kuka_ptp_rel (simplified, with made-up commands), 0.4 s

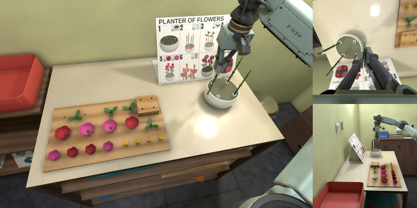R joints 49 106 -72 94 -71 106 -142, 720 8 232, 0 1 -100, -21 98 1, 5. Torso joints 617. Base. Camera 229 197 629, 59 3 -81, 13 -99 6

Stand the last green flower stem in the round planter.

PTP_REL {A1 2.73, A2 0.27, A3 -1.81, A4 -3.41, A5 -0.83, A6 -0.22, A7 -9.32}
GRIP(0.0)
